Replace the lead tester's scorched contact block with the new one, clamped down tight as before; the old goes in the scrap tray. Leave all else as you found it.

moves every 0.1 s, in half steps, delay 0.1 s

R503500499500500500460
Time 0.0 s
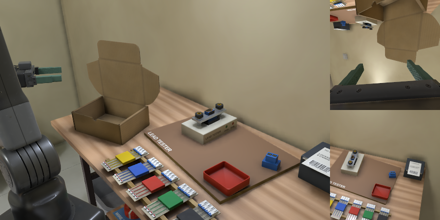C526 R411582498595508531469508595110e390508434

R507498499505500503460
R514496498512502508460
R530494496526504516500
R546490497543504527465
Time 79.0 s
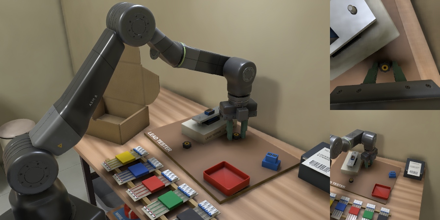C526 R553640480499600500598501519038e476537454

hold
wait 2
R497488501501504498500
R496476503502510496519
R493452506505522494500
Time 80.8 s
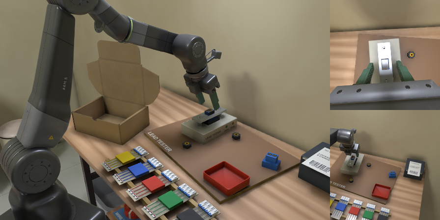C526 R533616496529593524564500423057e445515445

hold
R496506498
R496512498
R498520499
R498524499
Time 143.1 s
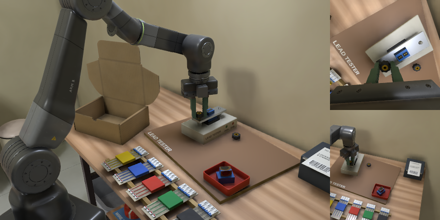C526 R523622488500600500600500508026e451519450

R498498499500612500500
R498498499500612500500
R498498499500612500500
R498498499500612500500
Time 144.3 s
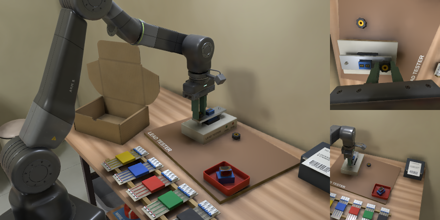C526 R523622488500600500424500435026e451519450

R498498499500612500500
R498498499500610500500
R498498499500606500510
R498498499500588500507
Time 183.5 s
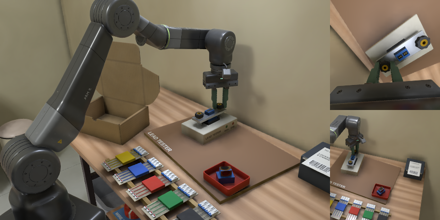C526 R542622504500600500400500491025e466533462

R497498501500512500500
hold
hold
hold
hold
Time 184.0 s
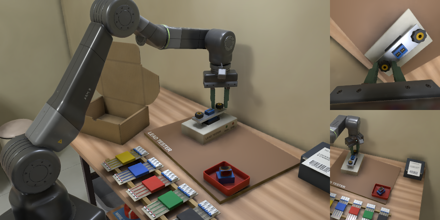C526 R542622504500600500400500500033e466533462

hold
R498498499500456500500
R498498499500414500500
R498500499500398500500
R496500498500396500500
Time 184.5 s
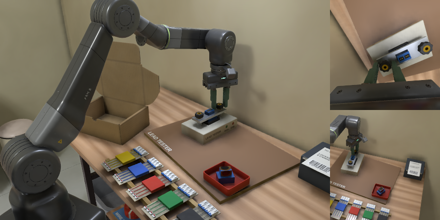C526 R542622504500600500405500469033e466533462

R496498498500396500500
R498496499500396500500
R498498499500396500500
R498500499500396500500
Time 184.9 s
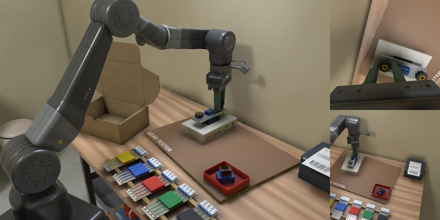C526 R542622504500600500463500407033e466533462

R498498499500396500500
R498498499500396500500
R498498499500396500500
R498498499500396500500
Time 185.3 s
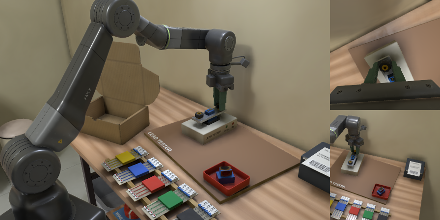C526 R542622504500600500539500408033e466533462

R498498499500396500500
R498498499500396500500
R498498499500396500500
R498498499500396500500
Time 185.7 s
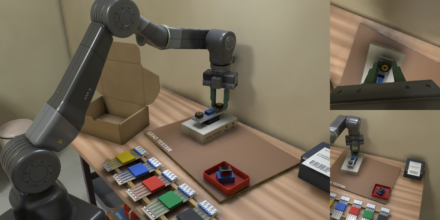C526 R542622504500600500593500462033e466533462

R496498498500396500500
R496498498500396500500
R498498499500396500500
R498498499500402500487
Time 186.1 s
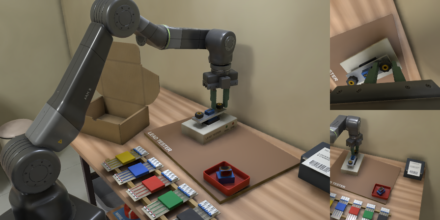C526 R542622504500600500596500529033e466533462

R498498499500434500500
R498498499500468500500
R498498499500488500500
hold
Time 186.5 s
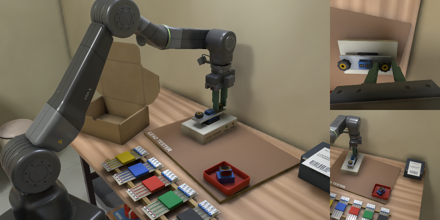C526 R542622504500600500569500572033e466533462

hold
R498498499500506500500
R498498499500542500493
R498498499501580498504
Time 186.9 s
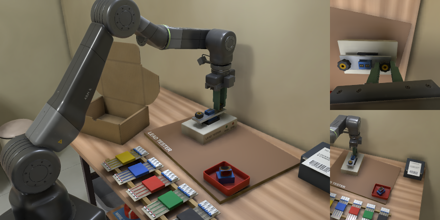C526 R543622504500600500572500569025e466533462

R498498499501598498500
R498498499500600500500
R498498499500600500500
R498498499498600499500
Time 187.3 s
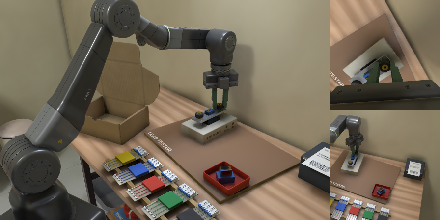C526 R542622504500600500600500505025e466533462

R498498499498600499500
R498498499498600499500
R498498499498600499500
R498498499498602499500
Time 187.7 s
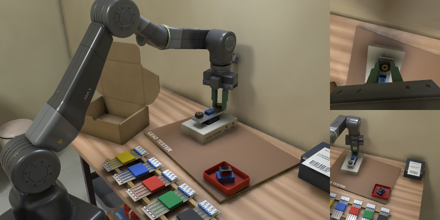C526 R542622504500600500576501435025e466533462

R498498499498602499500
R498498499498600499500
R498498499498600499500
R498498499498600499500
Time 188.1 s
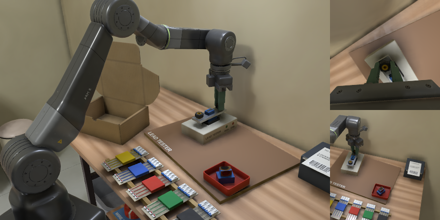C526 R542622504500600501511501401025e466533461

R498498499498600499500
R499498497497600501500
R499498497497602501500
R499498497499602502500
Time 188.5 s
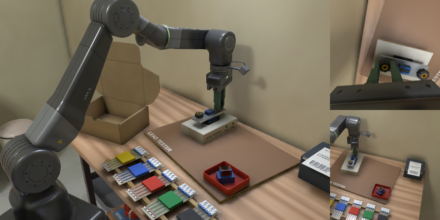C526 R542622504500600501448501415025e466532462

R499498497499600502500
R499498497499594502510
R498498499499566502508
R498498499499534502500
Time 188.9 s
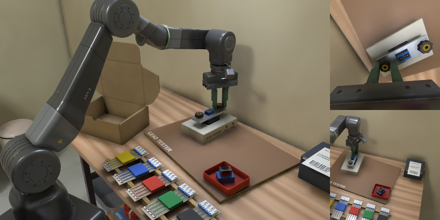C526 R542622504500600501402501479025e466533462

hold
hold
hold
R496500498500500500500
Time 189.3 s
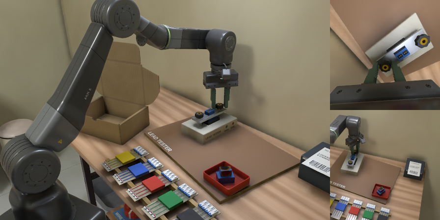C526 R543622504500600500401500487033e466533462

hold
hold
hold
R498498499500458500500
R498498499500414500500
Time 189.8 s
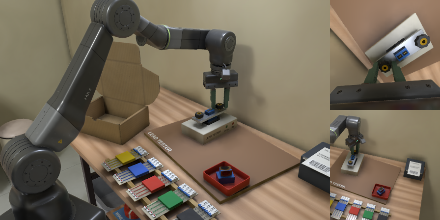C526 R542622504500600500401500487033e466533462

R498498499500398500500
R498498499500398500500
R498498499500398500500
R498498499500398500500
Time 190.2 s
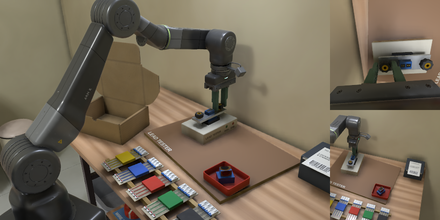C526 R542622504500600500432500427033e466533462

R498498499500398500500
R497498501500398500500
R496498500500398500500
R496498498500398500500
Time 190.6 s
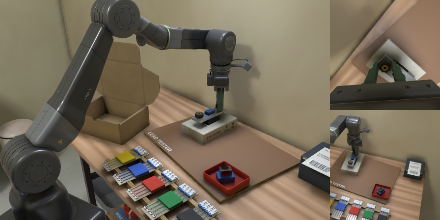C526 R543622504500600500502500400033e466533462

R498498499500398500500
R498498499500404500485
R498498499500434500500
R498498499500466500500
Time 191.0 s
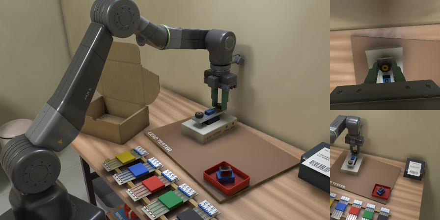C526 R542622504500600500569500428033e466533462

hold
hold
hold
R498498499500506500500
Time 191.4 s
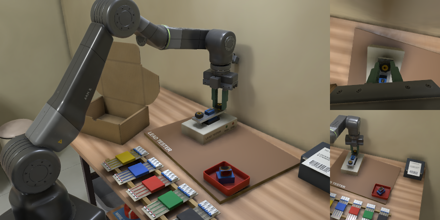C526 R542622504500600500579500439025e466533462

R498498499500540500500
R498498499500578500490
R498498499500594500500
R498498499500592500500
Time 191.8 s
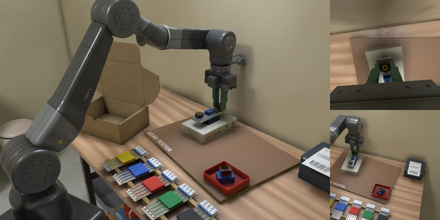C526 R542622504500600500550500414025e466533462

R498498499500564500500
R498498499500532500500
R498498499500512500500
hold
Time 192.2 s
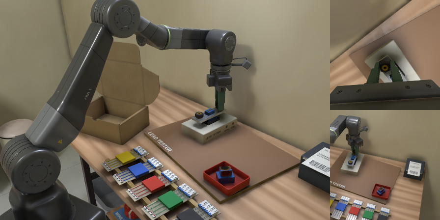C526 R542622504500600500513500401025e466533462

hold
R498498499500518500500
R498498499500534500500
R498498499500540500500
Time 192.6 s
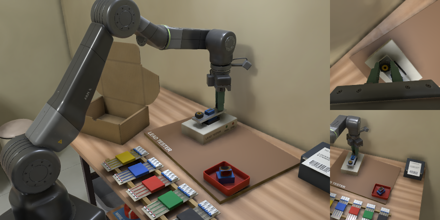C526 R542622504500600500503500400025e466533462

R498498499500542500500
R498498499500542500500
R498498499500542500500
R498498499500542500500
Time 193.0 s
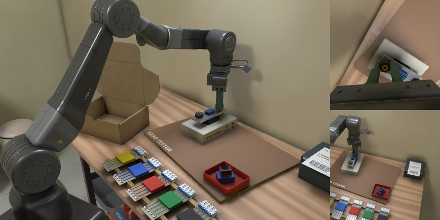C526 R542622504500600500477500403025e466533462

R498498499500538500500
R498498499500526500500
hold
hold
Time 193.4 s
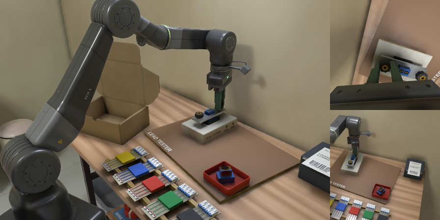C526 R542622504500600500453500412025e466533462

R498498499498502499511
hold
hold
hold
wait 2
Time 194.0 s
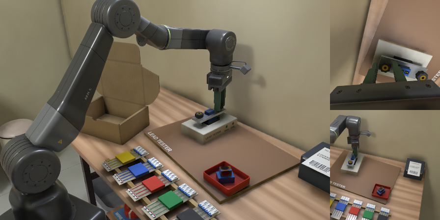C526 R543622504500600500453500412036e466533462

hold
hold
R498490499
R496480498501500498500
R495466497504500497500
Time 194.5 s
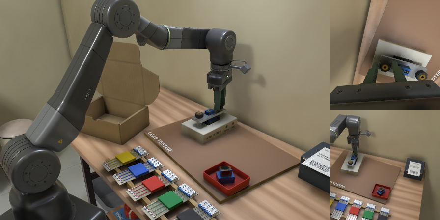C526 R543621504500600500452500412036e466533462

R491452496505500494534
R486442491509500486500
R477436487514500480500
R471434482519500474500
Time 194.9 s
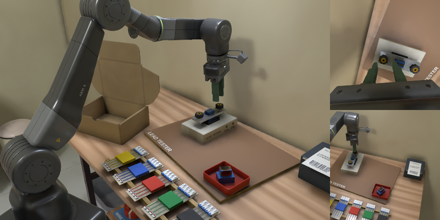C526 R541611503507600505453508412038e461527458

R470436479521500468500
R472442480519500469500
R474450484516500474500
R481466489513500482500
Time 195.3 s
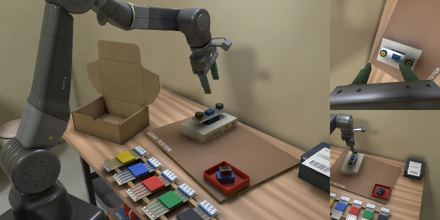C526 R535598499528594519457530415070e444514445

R488478492508500488500
R494490495
R496496498
R498500499500500500500
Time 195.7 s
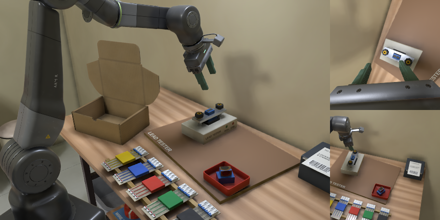C526 R532594498535591524459538417070e437511439

hold
R498498499
hold
hold
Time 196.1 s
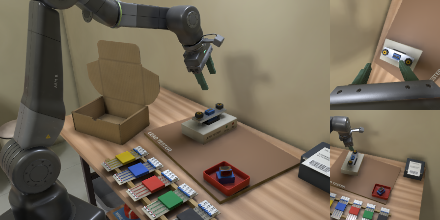C526 R533594498535591524459538417070e437511439

hold
hold
hold
hold
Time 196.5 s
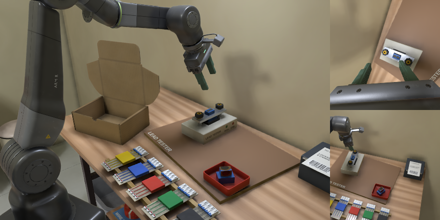C526 R533594498535591524459538417070e437511439

done
